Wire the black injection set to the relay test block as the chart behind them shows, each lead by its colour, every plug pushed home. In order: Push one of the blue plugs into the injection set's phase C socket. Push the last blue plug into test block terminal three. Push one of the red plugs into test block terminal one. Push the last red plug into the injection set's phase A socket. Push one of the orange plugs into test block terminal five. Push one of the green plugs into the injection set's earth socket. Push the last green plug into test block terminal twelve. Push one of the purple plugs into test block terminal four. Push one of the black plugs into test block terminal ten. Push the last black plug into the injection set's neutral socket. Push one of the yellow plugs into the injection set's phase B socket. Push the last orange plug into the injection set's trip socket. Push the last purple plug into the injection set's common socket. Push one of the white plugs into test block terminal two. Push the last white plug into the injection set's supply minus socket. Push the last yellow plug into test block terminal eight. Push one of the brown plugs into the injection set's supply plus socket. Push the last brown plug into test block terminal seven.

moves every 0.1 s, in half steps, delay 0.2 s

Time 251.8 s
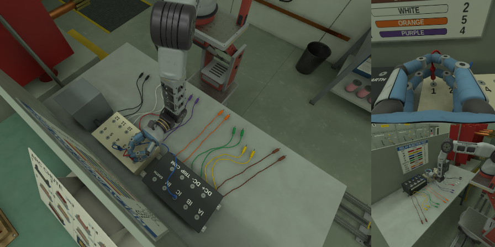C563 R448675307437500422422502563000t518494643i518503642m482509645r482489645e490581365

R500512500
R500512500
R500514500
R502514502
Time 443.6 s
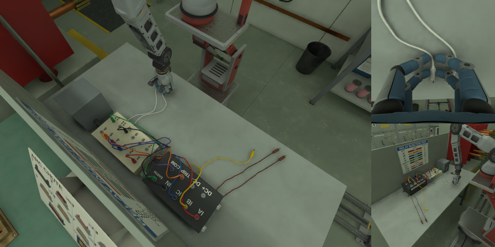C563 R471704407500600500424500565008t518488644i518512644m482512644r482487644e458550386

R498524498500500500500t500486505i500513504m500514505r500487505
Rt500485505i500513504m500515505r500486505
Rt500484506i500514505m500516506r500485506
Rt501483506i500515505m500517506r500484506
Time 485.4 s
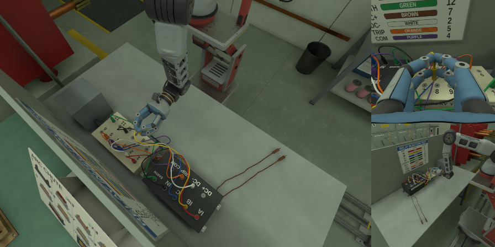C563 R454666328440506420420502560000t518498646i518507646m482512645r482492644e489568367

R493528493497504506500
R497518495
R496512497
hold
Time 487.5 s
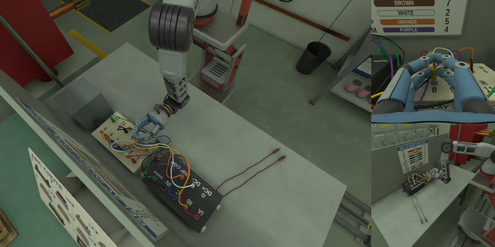C563 R452677326437500422422498563000t518498646i518507646m482512645r482492644e489583365

R502514502
R502516502
R502516500
R502518502
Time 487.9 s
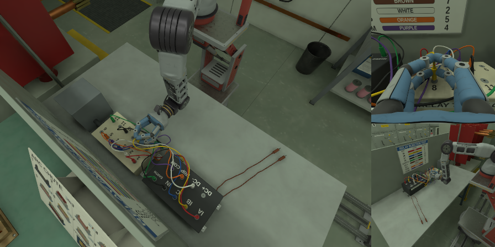C563 R452678326437499422422498563000t518498646i518507646m482512645r482492644e489585365

R502520502
R502520502
R502516502
hold
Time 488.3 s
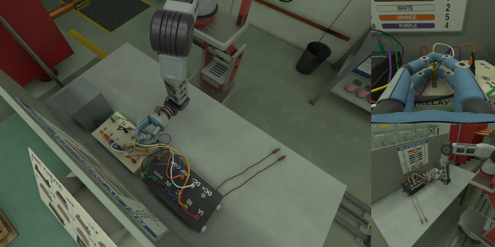C563 R452680326437499422422498563000t518498646i518507646m482512645r482492644e489586365

hold
R502510500
R500506500t500524482i500464473m500464477r500533477
R498500498t500501495i500490492m500489494r500507494
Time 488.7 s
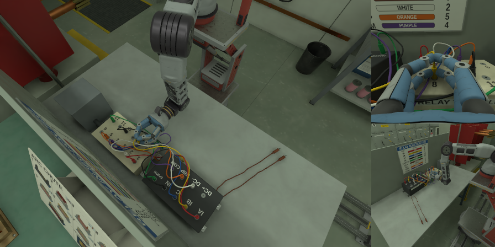C563 R452681326437499422422498563000t518498646i518507646m482510644r482494644e490587365

R499498496t500479501i500516501m500512502r500484502
R500498498t501476502i500522502m500518503r500478503
R506498503m500520503r500475504
R517496519500498500500t500491500m500512501r500481501
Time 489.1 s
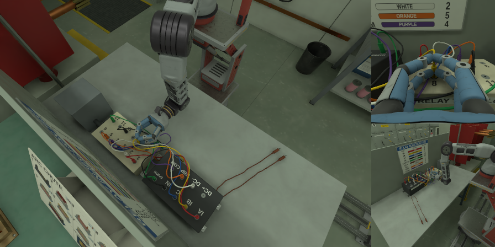C563 R452680326437500422422498563009t518486645i518511644m482514644r482488644e489586365

R531492535500496498500m500503500r500487500
R545484549503490490500r500499500
R557478553509484483500r500505500
R558472547511482477500m500499500r500507500
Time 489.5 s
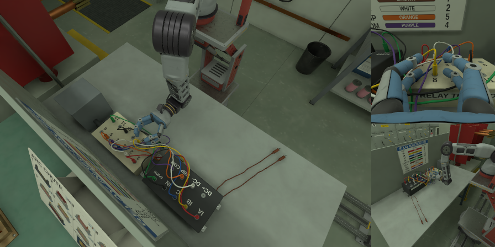C563 R457679331439501421421499561039t518472646i518527647m482529647r482465646e492584364

R558474535512482473500
R555476522515484470500
R554478516515484468500
R555478510517484468500
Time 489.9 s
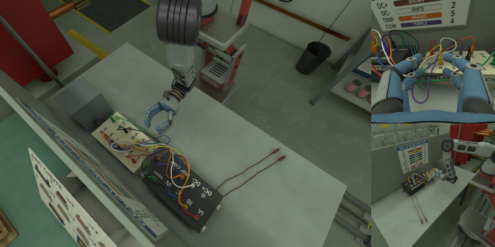C563 R469674340451518415414509551040t518472646i518528647m482528647r482471647e496571365

R556480506517486468500
R558482502517486470500
R559486500517488468500
R559486497519488468500
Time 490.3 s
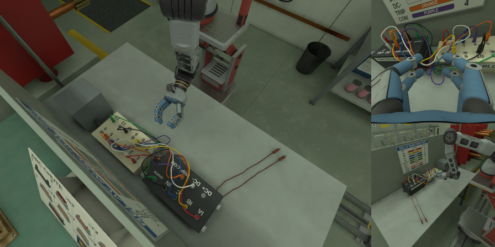C563 R481671342466537414413523544040t518472646i518528647m482528647r482472647e499555369

R563486495521490469500
R564488493521490469500
R566490491523492469500
R570492488524494471500
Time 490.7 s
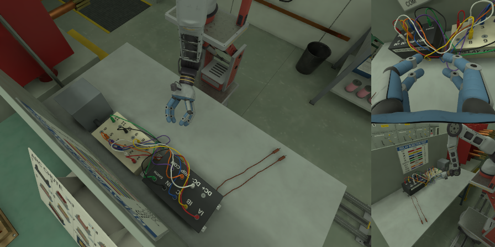C563 R493669342481552417416535542040t518472646i518528647m482528647r482472647e503543373

R581492484528494474500
R590496481530496476500
R596496480531498480500
R602500479533500483500
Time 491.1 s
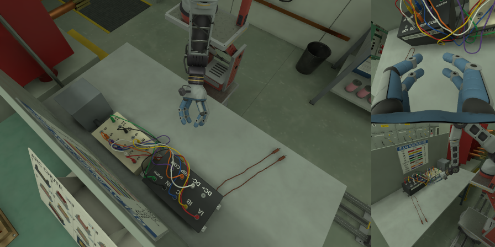C563 R510667340498570429423544546040t518472646i518528647m482528647r482472647e513527382

R605502475535500485500
R605506473534500487500
R605508473534502491500
R605512473533502495500
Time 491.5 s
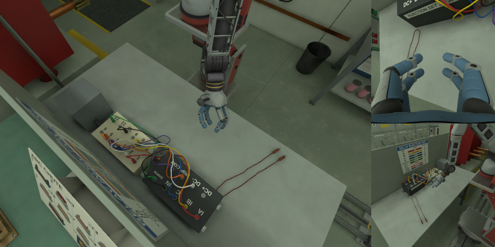C563 R529668336506583445427542555040t518472646i518528647m482528647r482472647e524522386

R605514473531502496500
R605518473529504498500
R605520473528504500500
R605524471526506504500
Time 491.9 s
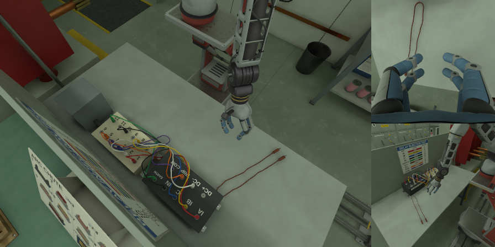C563 R551671331509593465430531564040t518472646i518528647m482528647r482472647e536524387

R605528473526506504500
R601536472524506503500
R599540472523506505500
R595548473521506507500
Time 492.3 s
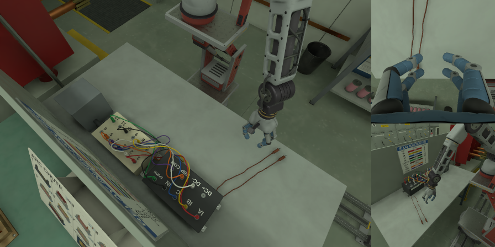C563 R575677325506599485433515572040t518472646i518528647m482528647r482472647e552539383

R587554474517506507500
R568556480512502504500
R544552486
R523540493500498500500
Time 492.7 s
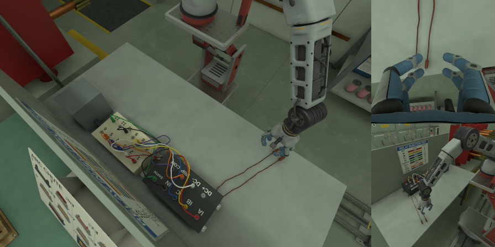C563 R594687320500600499435501576040t518472646i518528647m482528647r482472647e563560380

R510528497
R502514498
R500506498
hold
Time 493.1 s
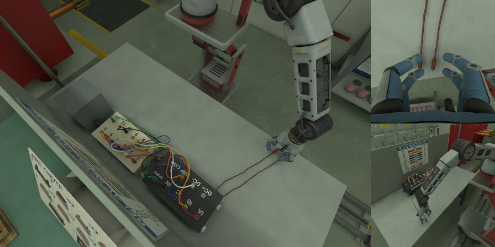C563 R599695319499600500435499576040t518472646i518528647m482528647r482472647e565567379

R500502500
hold
hold
R498508500t500501500i500498500m500498500r500502500
R496518499t500504500i500495500m500495500r500505500
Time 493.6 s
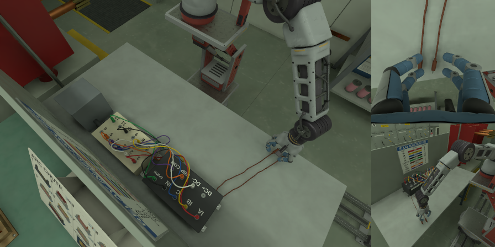C563 R599695319500600500435500576040t518472646i518528647m482528647r482472647e565567379

R498524500i500495500
R500524500t500504500i500495500m500495500r500505500
R500524500t500504500i500495500m500495500r500505500
R500526500t500504500
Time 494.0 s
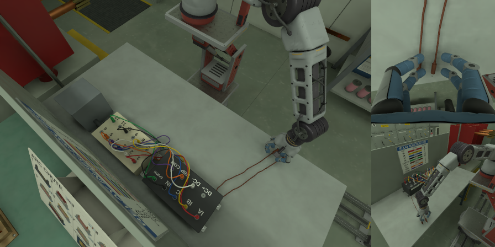C563 R598699319500600500435500576032t518476646i518523647m482524646r482476647e565569378

R500524500i500495499m500495499r500505499
R500522500t500512496i500481493m500481493r500519493
R500520500t500501500i500501500m500500501r500501500
R500520502i500505502m500504502r500496502
